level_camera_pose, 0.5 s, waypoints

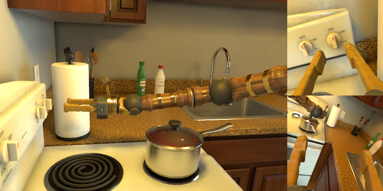R 738 115 864, -100 7 -1, -2 -14 99, 100. L -231 229 703, -99 0 -13, -13 0 99, 39. Camera 407, 1 26 97, 100 -4 0
R685529466400507499498486599100 L442557426401500487487500599039

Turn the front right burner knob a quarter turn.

L437557425401500487487500599032
